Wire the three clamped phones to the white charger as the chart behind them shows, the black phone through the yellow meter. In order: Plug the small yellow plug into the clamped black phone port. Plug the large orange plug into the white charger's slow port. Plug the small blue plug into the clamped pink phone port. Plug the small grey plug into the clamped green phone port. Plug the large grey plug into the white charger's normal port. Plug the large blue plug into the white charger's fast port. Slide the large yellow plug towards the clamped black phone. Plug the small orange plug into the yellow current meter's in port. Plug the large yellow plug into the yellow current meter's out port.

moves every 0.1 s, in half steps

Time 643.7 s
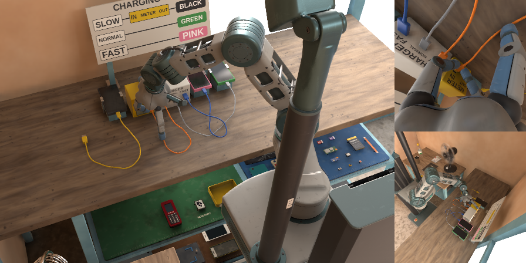C548 R464770521485592535408500462008t500487657i608500650m500514657r392500650e530671478

R498504505
hold
R497504503
R497504503
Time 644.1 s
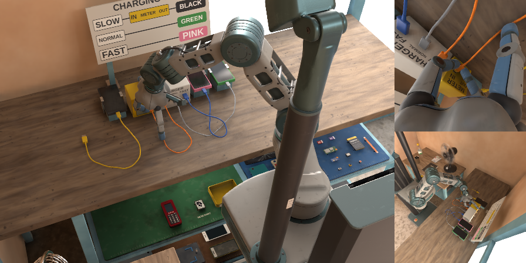C548 R464770522485593535408500462009t500486657i610500649m500514657r391500650e529671478

R497504503
R497504503
hold
hold
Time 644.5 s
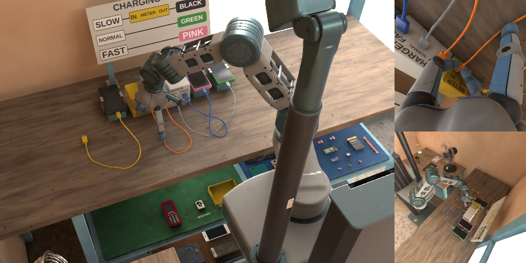C548 R463770522486593535408500462009t500486657i610500649m500514657r391500650e529671478

Ri499500500
hold
hold
hold
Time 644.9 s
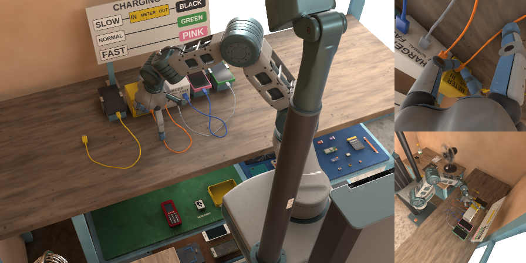C548 R463770522485593535408500462009t500486657i610500648m500514657r391500650e529671478

hold
hold
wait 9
R499500503
R499498503
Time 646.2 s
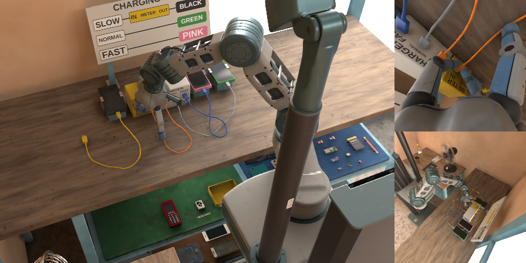C548 R463770522485592535408500462009t500486657i610500649m500514657r391500650e529671478

R499498503
R498496501
R498494501
hold
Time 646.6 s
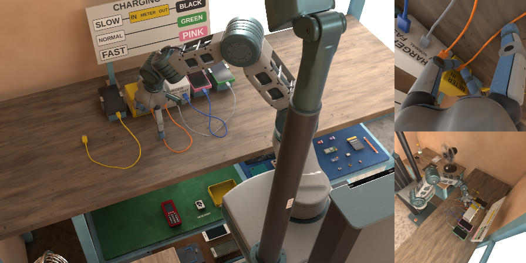C548 R463769522485592535408500462009t500486657i609500649m500514657r391500650e529671478

R500496500
hold
hold
hold
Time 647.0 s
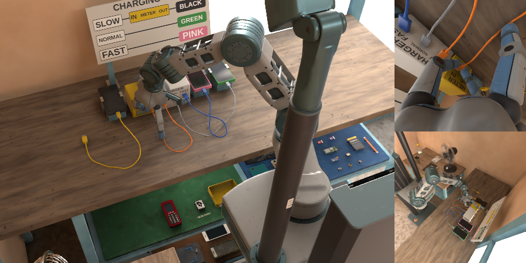C548 R463769522485592536408500462009t500486658i609500649m500514657r391500650e529671478

R501502502505500502500t500509495i501500500m500486493r499500499
R503502501508500503500t500517490i500500501m500474484r500500499
R503502501t500524484i496500503m500465474r503500502
R501502502i495500503m500465473r507500504
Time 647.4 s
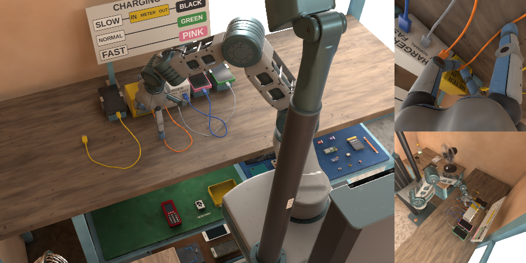C548 R463769522484591538408500462006t500488656i609500650m500513657r392500650e530671477

R500502504i497500502
Ri495500503r507500504
Ri494500503r506500503
hold
